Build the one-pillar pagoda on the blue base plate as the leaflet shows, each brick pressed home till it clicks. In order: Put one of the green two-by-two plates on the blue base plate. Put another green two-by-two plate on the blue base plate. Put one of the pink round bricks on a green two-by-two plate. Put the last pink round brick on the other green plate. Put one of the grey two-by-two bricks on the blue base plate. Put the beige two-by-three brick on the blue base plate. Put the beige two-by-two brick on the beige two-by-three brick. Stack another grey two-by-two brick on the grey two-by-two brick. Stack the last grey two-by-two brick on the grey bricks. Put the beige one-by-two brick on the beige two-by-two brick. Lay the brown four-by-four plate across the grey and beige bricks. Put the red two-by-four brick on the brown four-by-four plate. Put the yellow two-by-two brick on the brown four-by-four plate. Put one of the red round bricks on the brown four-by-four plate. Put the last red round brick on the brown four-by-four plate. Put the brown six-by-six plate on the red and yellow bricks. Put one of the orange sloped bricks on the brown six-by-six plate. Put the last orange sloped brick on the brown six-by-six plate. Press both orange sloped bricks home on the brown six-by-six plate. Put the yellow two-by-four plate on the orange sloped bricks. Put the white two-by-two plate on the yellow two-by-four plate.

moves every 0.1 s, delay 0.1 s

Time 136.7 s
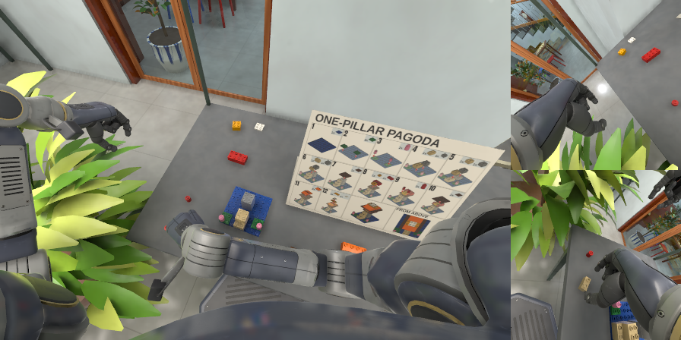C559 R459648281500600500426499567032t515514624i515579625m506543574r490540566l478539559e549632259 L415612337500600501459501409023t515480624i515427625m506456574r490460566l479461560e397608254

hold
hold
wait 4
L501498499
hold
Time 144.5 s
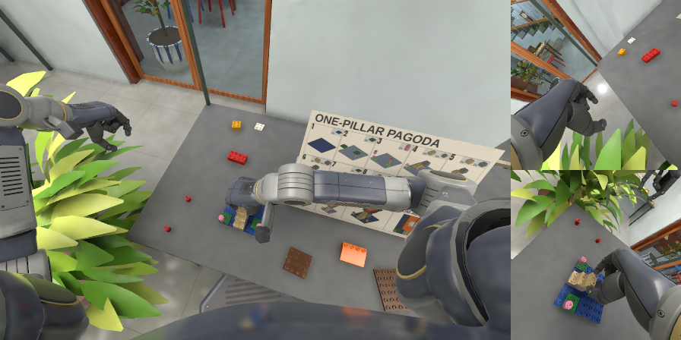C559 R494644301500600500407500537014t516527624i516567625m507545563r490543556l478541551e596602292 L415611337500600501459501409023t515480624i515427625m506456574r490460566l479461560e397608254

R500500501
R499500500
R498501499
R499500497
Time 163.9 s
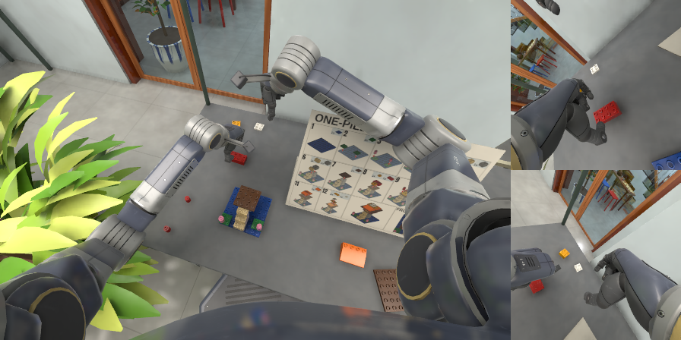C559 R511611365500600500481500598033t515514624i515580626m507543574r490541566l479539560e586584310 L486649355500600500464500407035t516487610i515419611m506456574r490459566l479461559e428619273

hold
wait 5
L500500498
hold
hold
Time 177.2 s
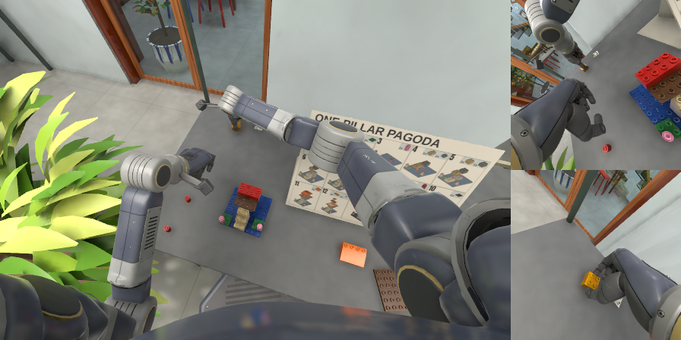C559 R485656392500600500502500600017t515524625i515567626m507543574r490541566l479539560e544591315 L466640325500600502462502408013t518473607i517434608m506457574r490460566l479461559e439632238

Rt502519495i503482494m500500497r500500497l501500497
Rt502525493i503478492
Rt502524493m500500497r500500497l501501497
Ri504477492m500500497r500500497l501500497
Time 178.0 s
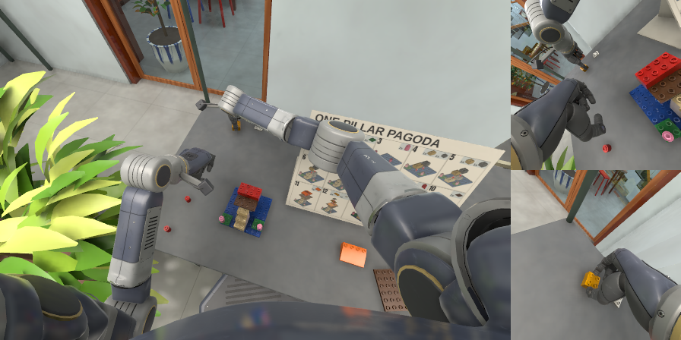C559 R485656392500600500502500600014t515525624i516566625m507543568r490540560l479539554e544591315 L466640325500600502462502408013t518473607i517434608m506457574r490460566l479461559e439632238

R501498499 L498500498
R501493499m500500497l500501498 L488500497
R501487499t503523493m500501498r499501498 L475500496
R500478499 L460499495
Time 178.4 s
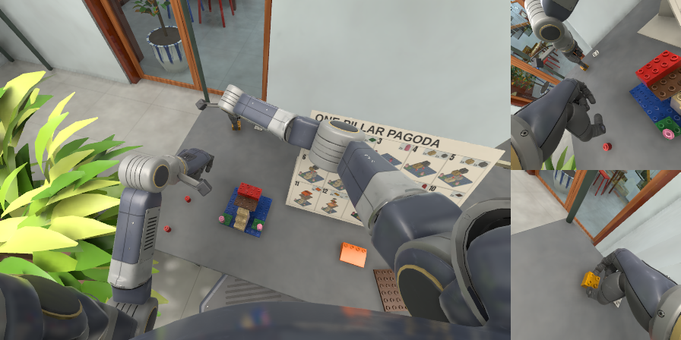C559 R485655392500600500502500600014t515525624i516566625m507544565r491541557l479540552e545591315 L464640324500600503462502408013t518473607i517434608m506457574r490460566l479461559e440632237

R500470499 L452500493
R500464499m500501499r500501499l500501499e506485507 L456500494
R500463498e505484508 L467500495
R501470499e503487506 L483499497
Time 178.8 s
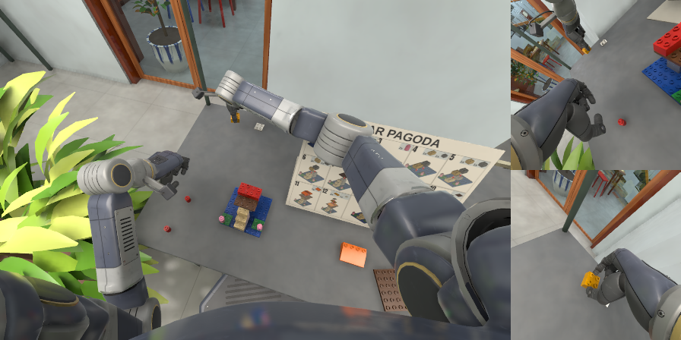C559 R484643392500600500502500600015t515525624i516566625m507545563r490542556l478541551e548587317 L446640322500600503462503408013t518473607i517434608m506457574r490460566l479461559e442632235

R501479499 L495499498
R501488499
hold
hold
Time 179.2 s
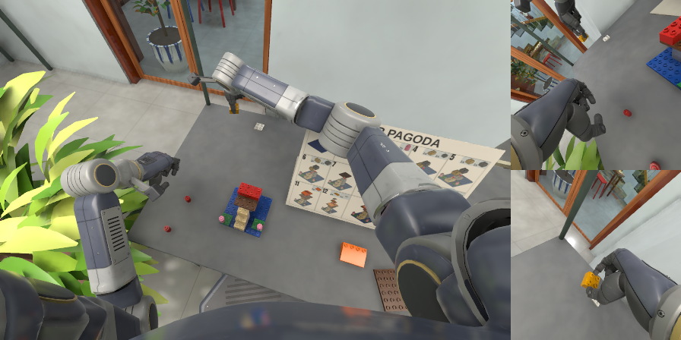C559 R484634392500600500502500600015t515525624i516566625m507545563r490543556l478542550e549583319 L441640322500600503462502408013t518473607i517434608m506457574r490460566l479461559e441632235

hold
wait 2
L502500500
hold
hold
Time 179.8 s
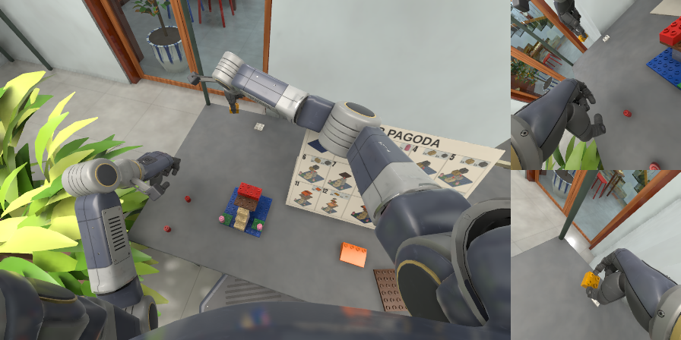C559 R485634392500600500502500600015t515525624i516566625m507545563r490543556l478542550e549583319 L442640322500600503462502408013t518473607i517434608m506457574r490460566l479461559e441632235

hold
Rt504523493 B497501498
B487504492
B474509483
B461514474
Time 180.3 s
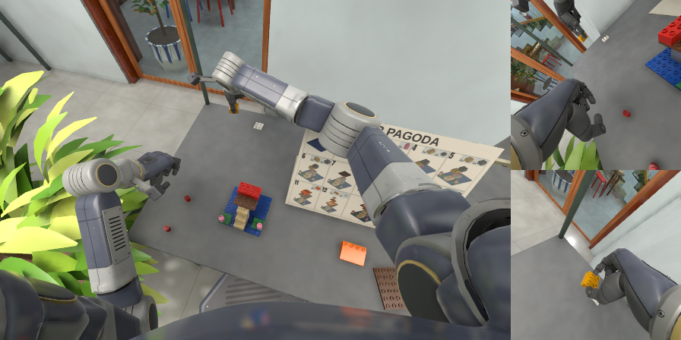C559 R484634391500600499502501600015t517525624i516566625m507545563r490543556l478542550e549583318 L442640321500600502462502408013t518473607i517434608m506457574r490460566l479461559e441632233

B452518468
B446520465
B444521464
B446521464
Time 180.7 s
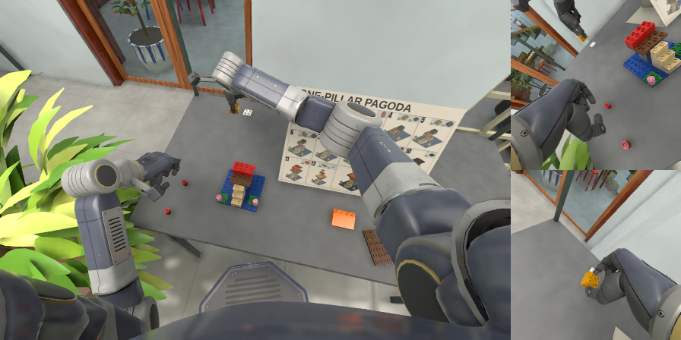C559 R485633392500600500502500600015t517525624i516566625m507545563r490543556l478542550e549583319 L441640322500600503462502408013t518473607i517434608m506457574r490460566l479461559e441632235

B452518467
B461515473
B472510481
B485505490
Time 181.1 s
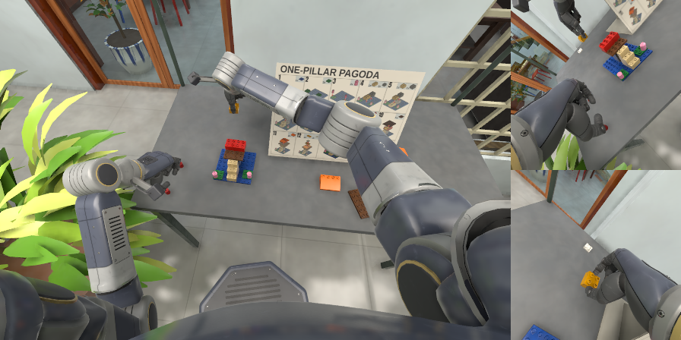C559 R485633393500600500502500600015t517525624i516566625m507545563r490543556l478542550e549583321 L442640323500600503462503408013t518473607i517434608m506457574r490460566l479461559e441632237

hold
hold
hold
hold
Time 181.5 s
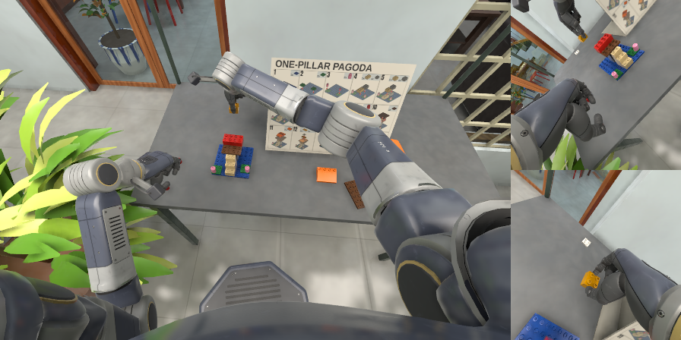C559 R484634392500600500502500600015t517525624i516566625m507545563r490543556l478542550e549583319 L442640322500600502462502408013t518473607i517434608m506457574r490460566l479461559e440632235

hold
hold
hold
hold
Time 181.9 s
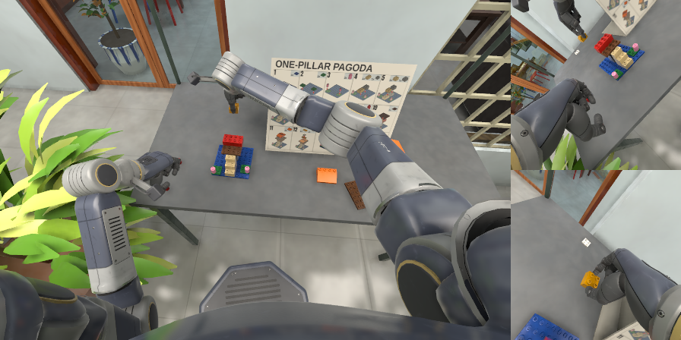C559 R485633392500600500502500600015t517525624i516566625m507545563r490543556l478542550e549583320 L442640322500600503462502408013t518473607i517434608m506457574r490460566l479461559e441632235

hold
hold
Lt500500501i500499502
Lt500506508i498491510
Lt500519516i498477516
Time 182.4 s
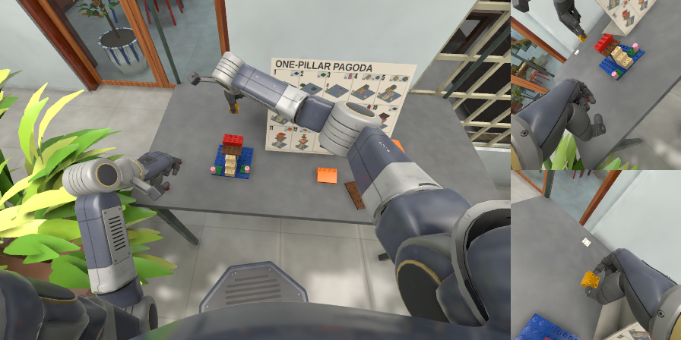C559 R485634392500600500502500600015t517525624i516566625m507545563r490543556l478542550e549583319 L442640322500600503462502408013t518473607i517433610m506457574r490460566l479461559e441632235

Lt499531516i498469513
Lt498530508i500475505
Lt498521500i501487499
Rt501523493 Lt498510498i500494498
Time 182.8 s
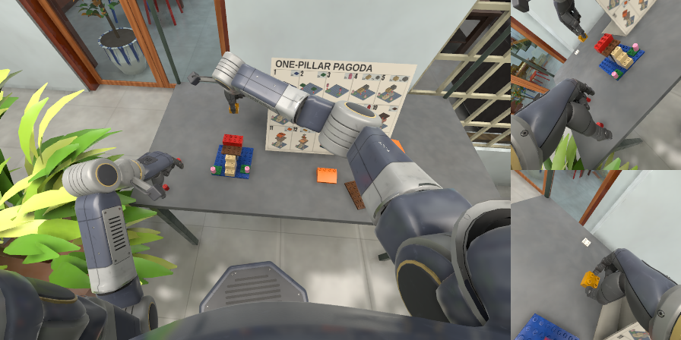C559 R485634392500600500502500600015t517525624i516566625m507545563r490543556l478542550e549583319 L442640322500600503462502408063t516506625i515399625m506457574r490460566l479461559e441632235

Li500496499
hold
R501498499 Lt500492501i500509502
R501493499 L500502499t500484502i500512502
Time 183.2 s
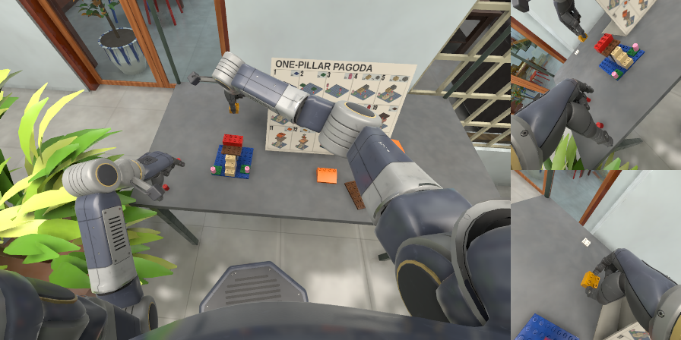C559 R485634392500600500502500600015t517525624i516566625m507545563r490543556l478542550e549583319 L442640322500600503462502408072t515512623i515394624m506457574r490460566l479461559e441632235

R501487498500499500500 L499505499t500485501i500512501
R500481493500494500500 L489512502499501500500t500488500i500511500
R500478486500487500500 L479517505499502500500t500490500i500511500
R500482479500480500500 L474514507499503500500t500487500i500511500
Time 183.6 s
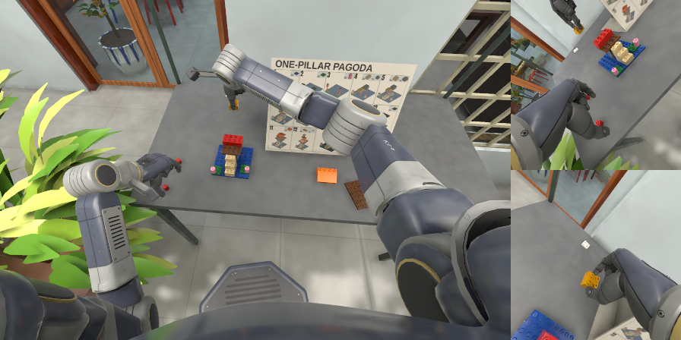C559 R484627390500600500496500600015t517525624i516566625m507545563r490543556l478542550e551582320 L438644323500600501461501408045t515494625i515411626m506457574r490460566l479461559e441632235

R500490475500475500500 L475509506499503500500t500488500i500511500
R499496473500473500500e527506495 L485505503t500490500i500512500
R500498473499473500500e524505495 Lt500501500i500503500
R500499473499473500500e521507494 L501499499t500495499i500507499m500500498r500499498l500500498
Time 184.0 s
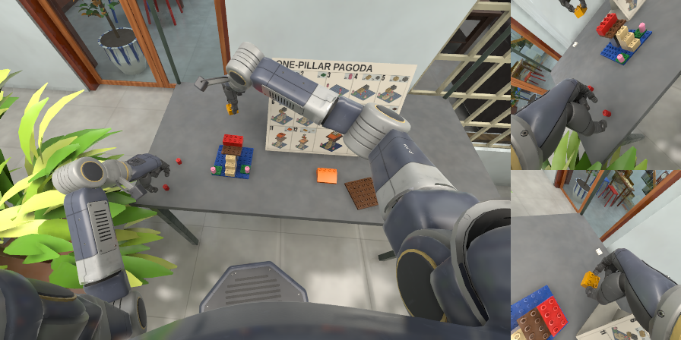C559 R484624380500600501459500591015t517525624i516566625m507545563r490543556l478542550e563584318 L430648325500600500458500409025t515481625i515426626m506457574r490460566l479461559e435631237

R500500473500473500500e518507494 Lt500497500i500502500m500500501r500500501l500500501
R500500473500473500500e516506494 Lt500497499i500505499m500499500r500499500l500500501
R499500473499473500500e513505494 Lt500499500i500500501m500500501r500500501
R499502473499473500500e510505495 Li499500500
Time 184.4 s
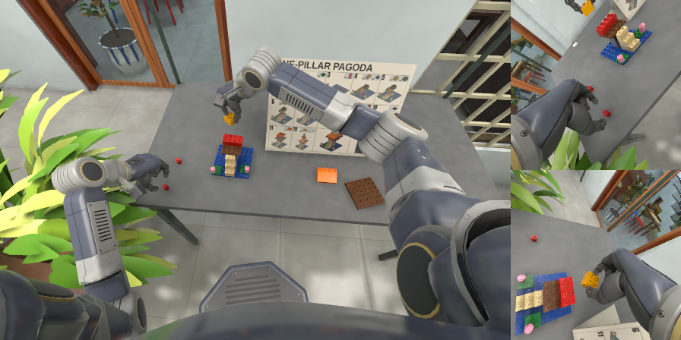C559 R484624367500600500423500564015t516525624i516566625m507545563r490543556l478542550e572587315 L430648325500600500458500409021t515478624i515429625m506456574r490459566l479461560e435631237

R500505473500473500500 Li500499500
R500510473500473500500
R499516474499473500500
R500521478499478500500
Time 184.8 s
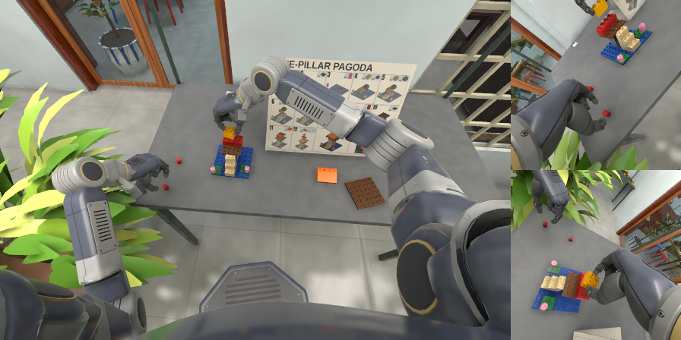C559 R483627357500600501406500533015t517525624i516566625m507545563r490543556l478542550e575589313 L430648325500600500458500409021t515478624i515428625m506457574r490460566l479461560e435631237

R501523484500484500500
R501518491500491500500
R500511497
R500504499
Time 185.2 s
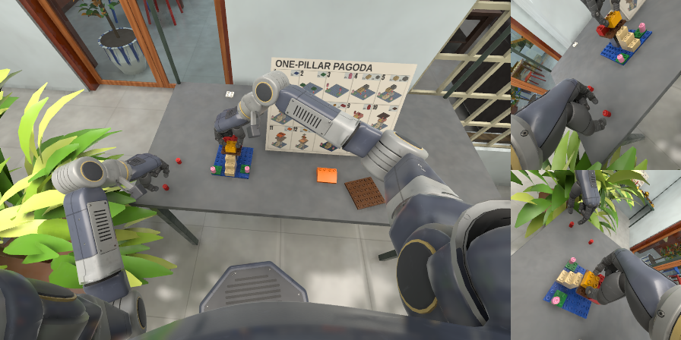C559 R483635351500600500401500513015t516525624i516566625m507545563r490543556l478542550e574595310 L430648325500600500458500409021t515478624i515428625m506457574r490460566l479461560e435631237

R500501499
hold
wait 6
R500500501501500500500t503527491i503474490
R500501503502500500500t503528490i503473489
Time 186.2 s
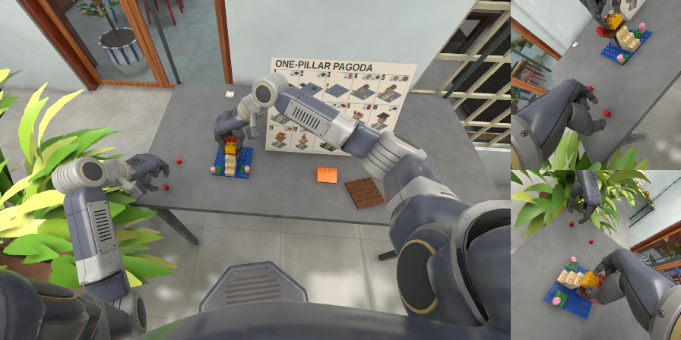C559 R483636351500600500401500513015t517525624i516566625m507545563r490543556l478542550e574595310 L430648325500600500458500409021t515478624i515428625m506457574r490460566l479461560e435631237

R500502503
R500502501e500498500
R501501500i505472489e501498500
R502500499t501528490e502499500
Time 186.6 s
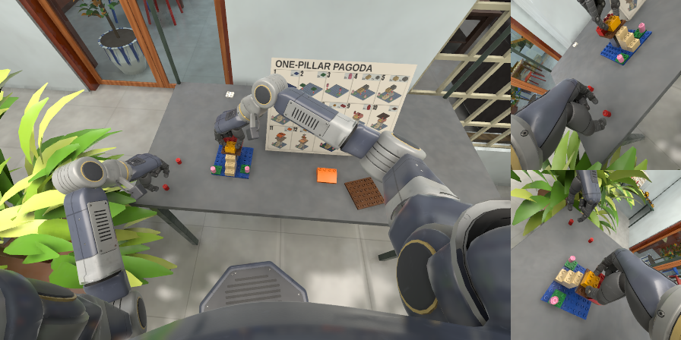C559 R483638353500600502401500513015t518526624i516566625m507545563r490543556l478542550e574595310 L430648325500600500458500409021t515478624i515428625m506457574r490460566l479461560e435631237

R501501499
hold
R498500500t505527491i498471488
R498500499
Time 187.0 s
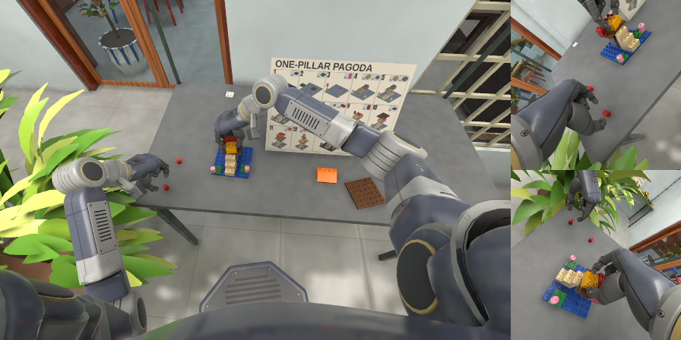C559 R483637353500600502401500513014t514526624i522566626m507545563r490543556l478542550e574595311 L430648325500600500458500409021t515478624i515428625m506457574r490460566l479461560e435631237

Rt507527490i500472488
R502500497
R503500498
R503500499t504528490i493471487
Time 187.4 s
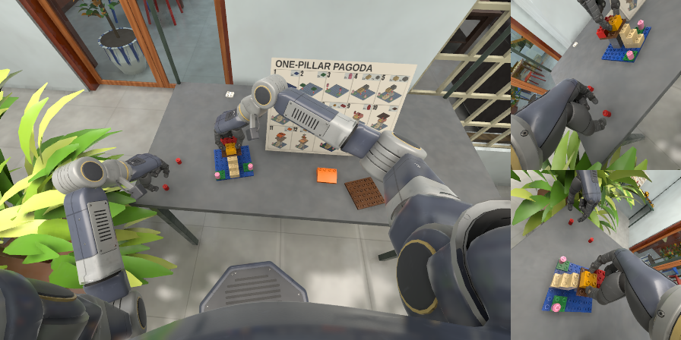C559 R483638352500600502401500514013t516526624i530564625m507545563r490543556l478542550e574595310 L430648325500600500458500409021t515478624i515428625m506457574r490460566l479461560e435631237

R501500500t508527490i489471486
R499500500t512527491i494470487
R499503500i503473489
R501506500
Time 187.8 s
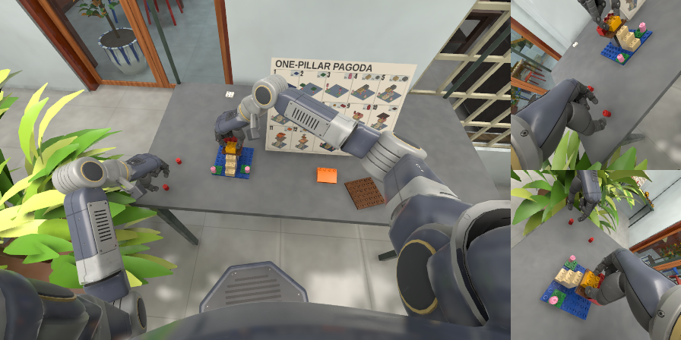C559 R483638353500600502401500513015t520525624i515565625m507545563r490543556l478542550e574595310 L430648325500600500458500409021t515478624i515428625m506457574r490460566l479461560e435631237

R502508499t501529490i501473489
R503511499500500500500i491472487
R503511499t499531490i489472487
Rt495530490i492475490
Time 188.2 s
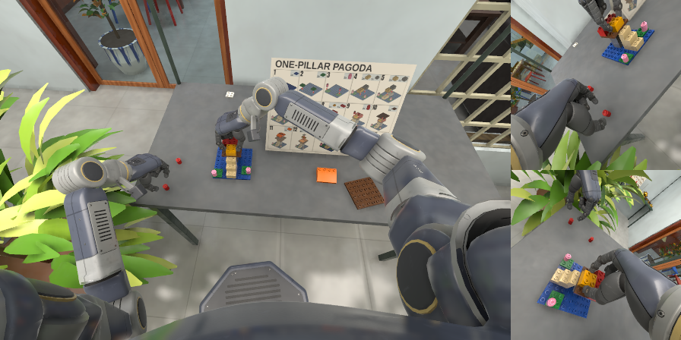C559 R483639353499600502401499514015t519525624i519565625m507545563r490543556l478542550e574596310 L430648326500600501458501409021t515478624i515428625m506457574r490460566l479461560e435631238

R502507501t500529490i500473489
R502504502
R501502500
R500500498
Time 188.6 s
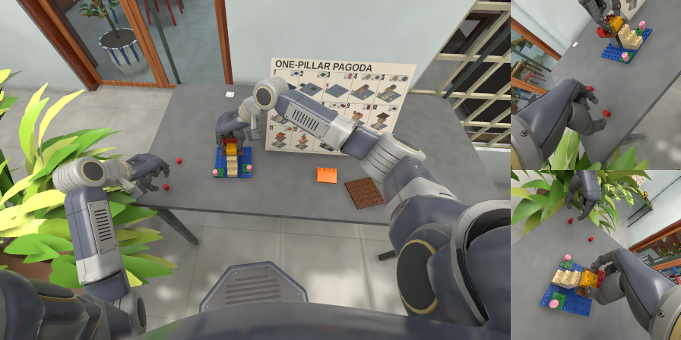C559 R483639353500600502401499514014t517525624i530563625m507545563r490543556l478542550e574596310 L430648326500600500458500409021t515478624i515428625m506457574r490460566l479461560e434631237

hold
R500500498t508528491
Rt513527490i489475488
hold
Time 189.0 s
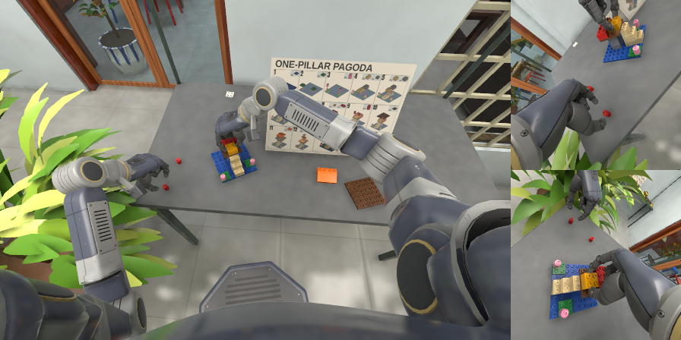C559 R483639353500600502401499514012t511527624i531562625m507545563r490543556l478542550e574596310 L430648325500600500458500409021t515478624i515428625m506457574r490460566l479461560e435631237

Rt515528490i492473487
Rt515529490i498473488
hold
Rt508530489i504474489
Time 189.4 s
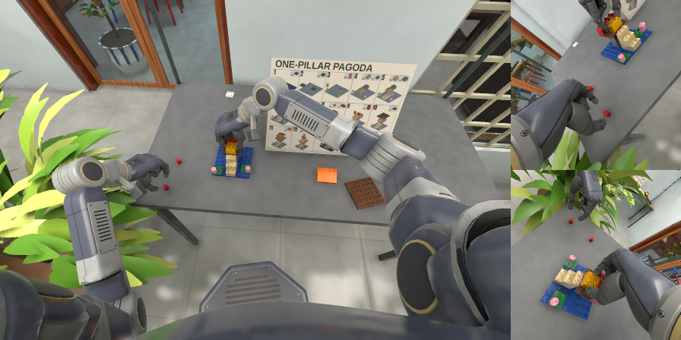C559 R483639353500600502401500513015t520525624i515565625m507545563r490543556l478542550e574596310 L430648325500600500458500409021t515478624i515428625m506457574r490460566l479461560e435631237

Rt503529490
hold
Rt498529490i501473488
Rt498515496i499485495 L500504500t500495500i500504500
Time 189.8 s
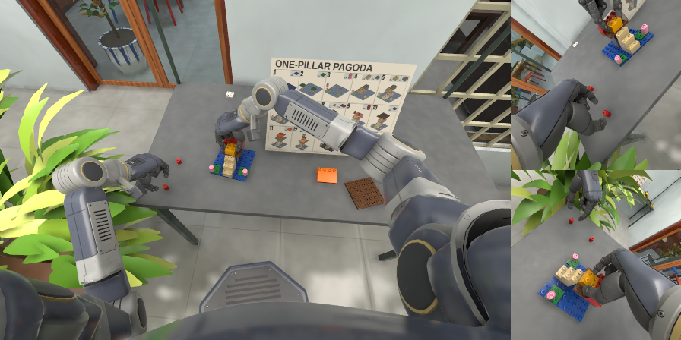C559 R483639353500600502401500514015t524525624i520565626m507545563r490543556l478542550e574596310 L430648325500600500458500409021t515478624i515428625m506457574r490460566l479461560e435631237

R500499499t500501500i499500500 L500512500
Rt500499500i498501500 L500516500i500504500
R501498500t501497500i500502500 L501514500t500496500i500504500
R501495500t501497500i500503500 L501511499i500504500
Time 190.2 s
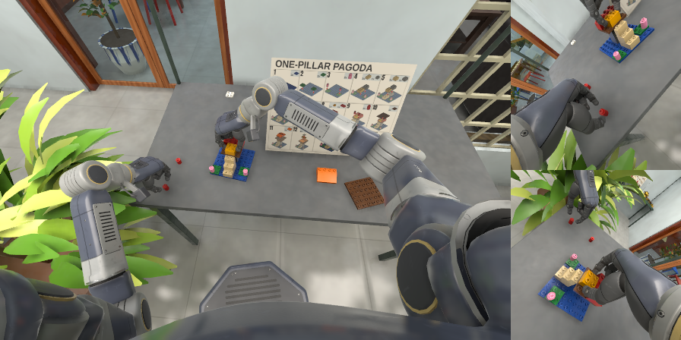C559 R483639353500600502401500514018t524523624i519567626m507545563r490543556l478542550e574596310 L430653326500600500458500409014t515473624i515432625m506457574r490460566l479461560e437631236

R501490499t498496500i499505500m500499503r500499502l500499501 L500507499t500496500i500504500
R500484498t495498500i498504500m500499506r500498506l501498505 L500503499t500496500i500505500
R500479499t493499500i497503500r500499505l500499504 L500501499i500505500
R500479499t494501500m499500506r500499503l501498504e501488506 Lt499496500i500505500
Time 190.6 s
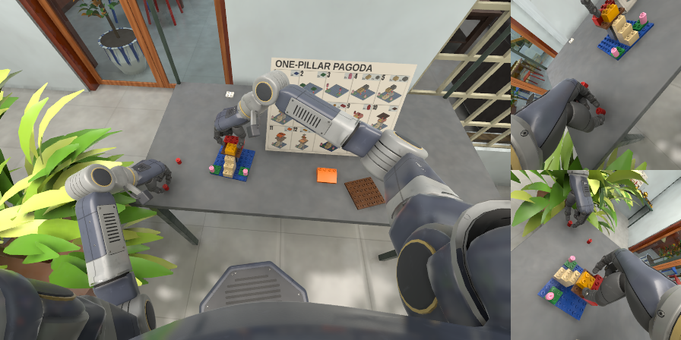C559 R483634353500600502401500514023t521520624i518572626m507544567r490541559l478540553e574594311 L430656326500600500458500409007t516469624i516437625m506457574r490460566l479461560e439632235

R500483499m499500505r500500502l501499504 Lt499496500i500505500
R500489499t498501500i499500500m500499505r500500502l501499504 Lt500498499i500503499
R500494499m500500502r500500502 Lt501492497i501508497m500500498r500500498l500500498
Rt499500500m500500502r500500502 Lt502487495i503514494m500500497r500500497
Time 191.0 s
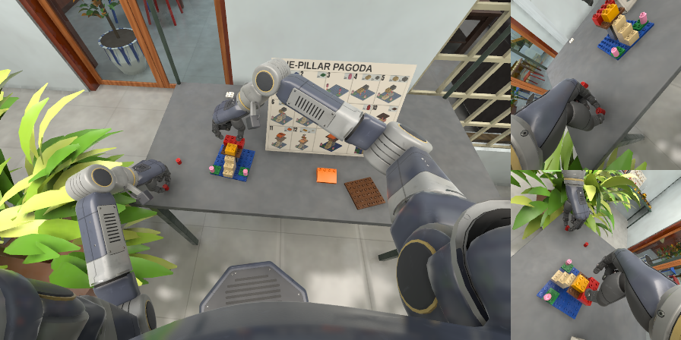C559 R483628353500600502401500514023t516521624i516573626m506543573r490541563l479539558e575591312 L430656326500600500458500409004t515468624i516440626m506457574r490460566l479461560e439632235

Rm500500501r500500502l500500501 Lt502485495i503514495m500500497r500500497l501500497
Rr500500502 Li502514495m500500497r500500497
Rr500500502 Lm500500497r500500497l501499498
Lm500500497r500500497l501500498
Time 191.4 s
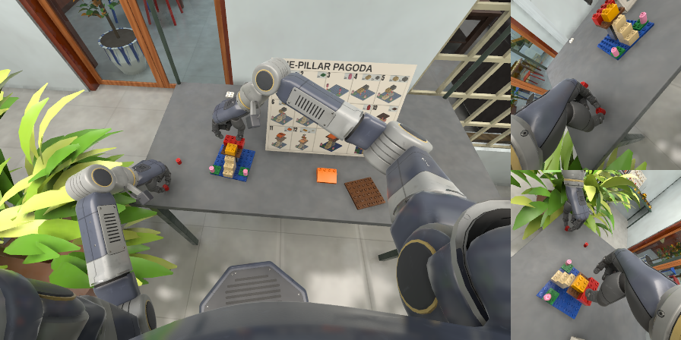C559 R483628353500600502401500514023t515521624i515573626m506543574r490541565l479539559e575591313 L430656326500600500458500409003t515467624i516441625m506456570r490460562l479460556e440632235

Lm500500497r500500497l500500498
hold
Rt500499500i500502500 Lm500500497r500499497l500500498
Rt499492501i499510501
Rt499481501i499521500 Lm500500497l500499498
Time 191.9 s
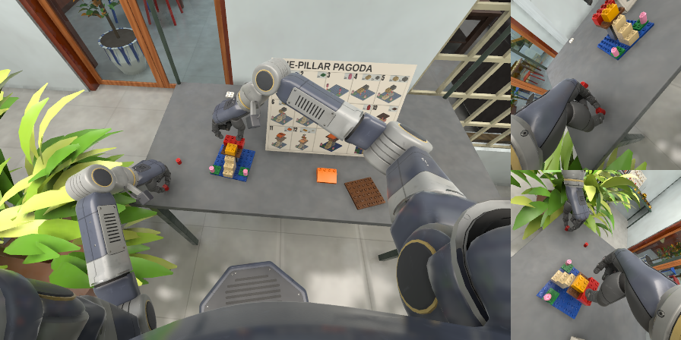C559 R483628353500600502401500514024t515520624i515574626m506543574r490541566l479539559e575591313 L430656326500600500458500409003t515467624i516441625m506456566r490459558l479460553e440632235

Rt500473499i500526498
Rt501476498i501522497 Lm500499498r499499499l500499499
hold
hold
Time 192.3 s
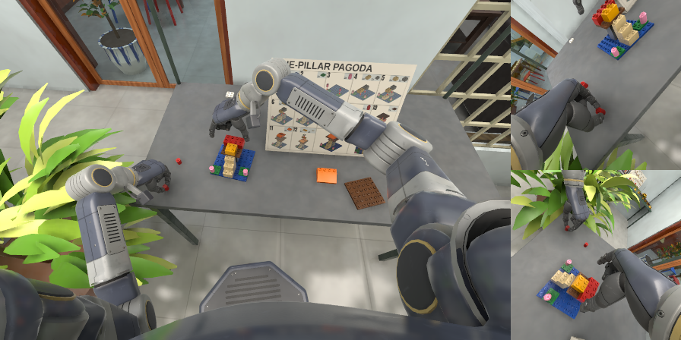C559 R483628353500600502401500514067t515491624i515604624m506543574r490541566l479539559e575591313 L430656326500600500458500409003t515467624i516441625m507456563r490458557l478459552e440632235

Lr500498499l500499499
Rt500499500
R507500494500499500500t500512501i500492502 L501496499
R519501484500498500500t500514501i500488502 L501491499
R534503474500496500500t500513501i500488501 L505483504500498500500
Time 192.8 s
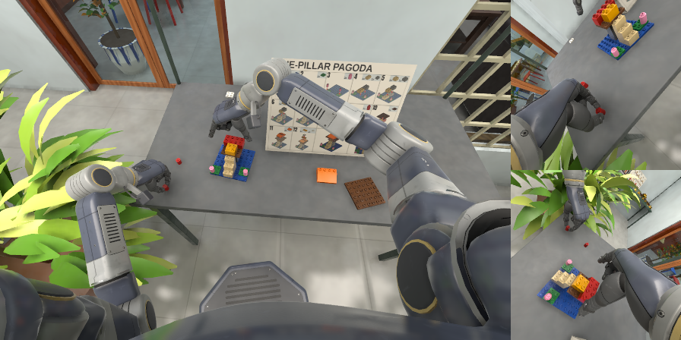C559 R484628352500600502401500513069t515490624i515604624m506543574r490541566l479539559e576591312 L430656326500600500458500409003t515467624i516441625m507455563r490457556l478458551e439632235

R547505465500495500500i500489494e541515470 L514474512500496500500
R554507461500494500500i500489489e544516461 L526467521500493500500
R557508461499493500500t500500497i500495492e541516455 L537464529500490500500
R558509465499493500500t500505493i500497493e537514451 L546470532500488500500
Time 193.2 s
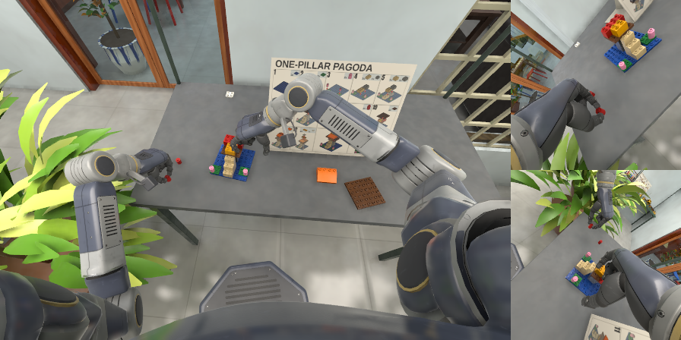C559 R502630338500600502400499506046t515504625i516585620m506543574r490541566l479539559e592598299 L436645331500600500464500407003t515467624i516441625m507455563r490457556l478458551e431630240

R558510469499494499500t500505492e532511449 L551480531500487500500
R559511473499494499500t499504493e526507449 L553490528501487500500
R561512478499493499500t499503494e522503451 L556496525501488499500
R563514483499493499500t500504500i500496499m500500499r500500499e518499456 L553499519501489499500
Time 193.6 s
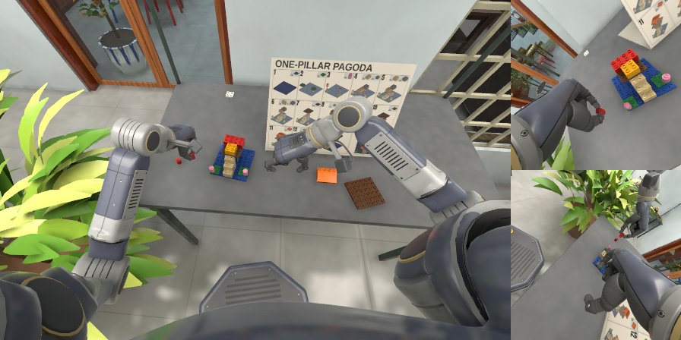C559 R527634325499600502400499497039t515509617i516582613m506543574r490541566l479539559e606603276 L457636345499600500481499402003t515466624i516441625m507455563r490457556l478458551e423624259

R564516488498493499500t500500499i499500500m500501500r500499500e514497462 L544500513501491500500
R566518493499493499500t500500497m500500501e511494470 L529500507501494500500
R567520497499494499500t500499497m500500501r500500501e510492478
R567522500499494499500t500500497e509491487 L501500500
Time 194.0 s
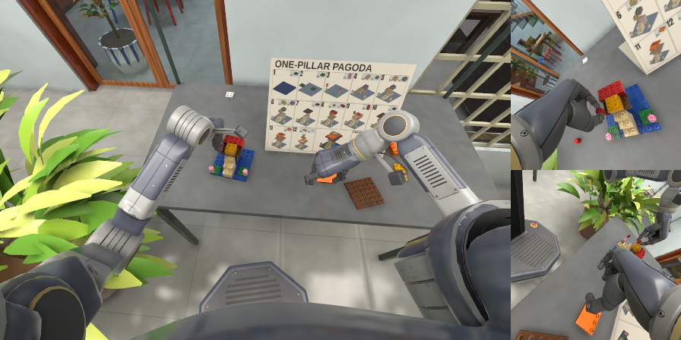C559 R558642320499600501401500486036t515511614i515582613m506544575r490540566l479539559e613602256 L476636351499600500494500400003t515466624i516441625m507455563r490457556l478458551e428620272

R567524503499493500500t500500499e507490497 L499499499500500499500
R561521505500494500500e506490504 L499499499
R548514505500496499500e506490508
R531507503500497498500 Lt503485495
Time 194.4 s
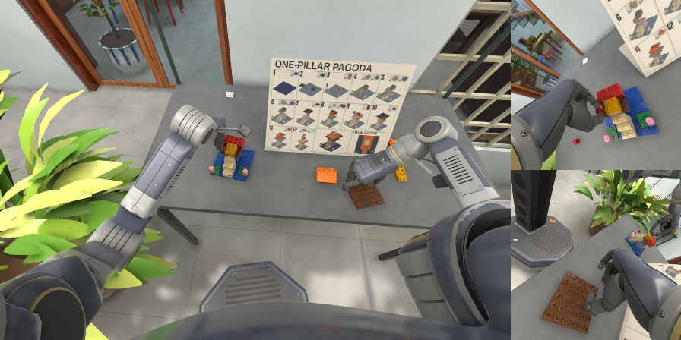C559 R583651321499600500402499478036t515511612i515582613m506544575r490540566l479539559e615599255 L476636351500600500495500400003t515466624i516441625m507455563r490457556l478458551e428620273

R513502501
hold
hold
R499499499500500500500
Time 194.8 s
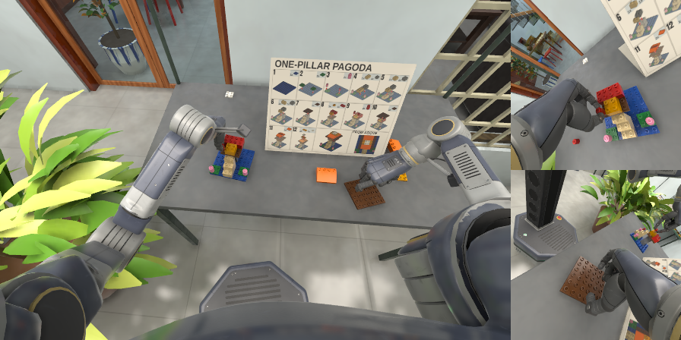C559 R592653322500600500403500476036t515511612i515582613m506544575r490540566l479539559e616597257 L476636351500600500495500400003t516466624i516441625m507455563r490457556l478458551e428620272

hold
hold
hold
hold
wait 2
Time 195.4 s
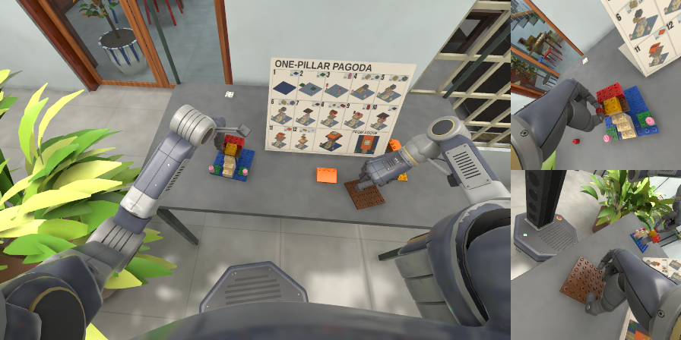C559 R592653322500600500403500476036t515511612i515582613m506544575r490540566l479539559e616597257 L476636351500600500494500400003t516466624i516441625m507455563r490457556l478458551e428620272

hold
R498500499 L498500499
hold
R498499499
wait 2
